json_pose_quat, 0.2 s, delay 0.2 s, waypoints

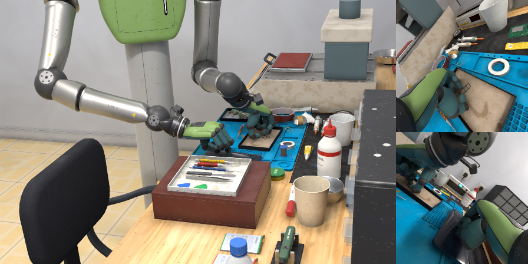R 476 164 22, 23 49 -84, 36 76 54, 0, tips 21 44 80, 17 47 124, 6 44 74, -10 40 66, -22 39 60. L 341 298 -4, 0 1 -100, 46 -89 -1, 4, tips 17 -33 106, 18 -61 107, 6 -43 74, -10 -40 66, -21 -39 59. Camera 1789 -110 644, -92 13 -38, 17 98 -7
{"right": {"position": [0.476, 0.164, 0.022], "rotation": [0.060, 0.209, 0.936, 0.278], "gripper": 0.000, "thumb": [0.021, 0.044, 0.080], "index": [0.017, 0.047, 0.124], "middle": [0.006, 0.044, 0.074], "ring": [-0.010, 0.040, 0.066], "little": [-0.022, 0.039, 0.060]}, "left": {"position": [0.341, 0.298, -0.004], "rotation": [0.005, -0.971, -0.239, 0.001], "gripper": 0.004, "thumb": [0.017, -0.033, 0.106], "index": [0.018, -0.061, 0.107], "middle": [0.006, -0.043, 0.074], "ring": [-0.010, -0.040, 0.066], "little": [-0.021, -0.039, 0.059]}}

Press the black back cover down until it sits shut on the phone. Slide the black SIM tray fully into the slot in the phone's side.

{"right": {"position": [0.490, 0.170, 0.027], "rotation": [0.062, 0.212, 0.936, 0.275], "index": [0.017, 0.049, 0.125]}, "left": {"position": [0.341, 0.298, -0.006], "rotation": [0.004, -0.971, -0.238, 0.002], "gripper": 0.002, "thumb": [0.017, -0.034, 0.107], "index": [0.018, -0.057, 0.108], "ring": [-0.010, -0.040, 0.065], "little": [-0.022, -0.039, 0.059]}}
